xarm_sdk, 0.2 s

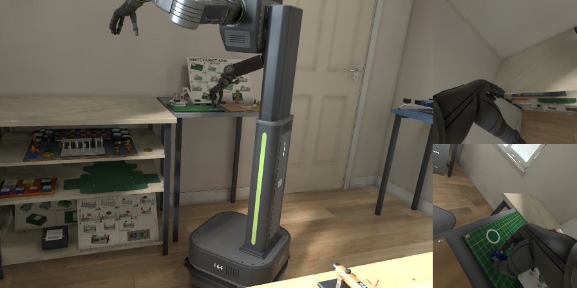R 362 -299 834, 0 1 -100, 40 91 1, 11, tips 13 23 105, 13 56 105, 5 37 63, -8 34 55, -18 33 51. L 380 402 1195, 0 0 -100, -100 0 0, 81, tips 13 10 103, 18 -89 104, 3 -90 105, -11 -90 102, -24 -88 86. Base. Camera -635 1472 1205, 46 -84 -29, -86 -50 6
right.set_servo_cartesian([362.0, -299.0, 833.9, 179.3, -0.3, 156.1])
right.set_gripper_position(115)
right.move_thumb(12.8, 22.6, 104.7)
right.move_index(13.1, 55.7, 105.2)
right.move_middle(5.4, 36.6, 62.6)
right.move_ring(-8.0, 34.1, 55.4)
right.move_little(-17.7, 32.7, 50.5)
left.set_servo_cartesian([380.0, 401.5, 1195.3, 179.9, -0.1, -90.1])
left.set_gripper_position(850)
left.move_thumb(12.6, 10.4, 103.3)
left.move_index(17.7, -89.1, 104.2)
left.move_middle(3.3, -89.6, 105.2)
left.move_ring(-10.5, -90.1, 102.1)
left.move_little(-23.6, -87.9, 85.7)
base.move(0.0, 0.0, 0.0)

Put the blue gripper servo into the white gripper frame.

right.set_servo_cartesian([361.6, -299.3, 833.3, 179.4, -0.2, 156.2])
right.set_gripper_position(103)
right.move_thumb(12.8, 25.6, 104.7)
right.move_index(13.1, 53.8, 105.2)
right.move_middle(5.6, 36.5, 62.4)
right.move_ring(-8.0, 34.4, 55.4)
right.move_little(-17.6, 33.5, 49.8)
left.set_servo_cartesian([379.8, 401.5, 1195.4, 179.9, -0.1, -90.1])
